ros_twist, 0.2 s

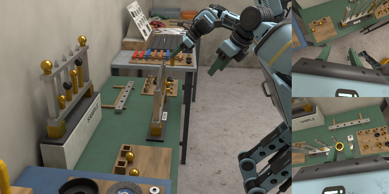R 550 -132 294, 68 2 -73, 4 -100 1, 21. L 381 339 396, 41 -29 -86, -57 -82 0, 56. Base. Camera 495 1244 718, 12 -89 -44, -99 -14 0

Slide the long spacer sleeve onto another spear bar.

right_twist: {linear: {x: 0.090, y: 0.190, z: 0.101}, angular: {x: -0.01, y: 0.02, z: -0.10}}
right_gripper: {position: 0.001}
left_twist: {linear: {x: 0.000, y: 0.000, z: 0.000}, angular: {x: 0.00, y: 0.00, z: 0.00}}
left_gripper: {position: 0.056}
cmd_vel: {linear: {x: 0.000, y: 0.000}, angular: {z: 0.00}}
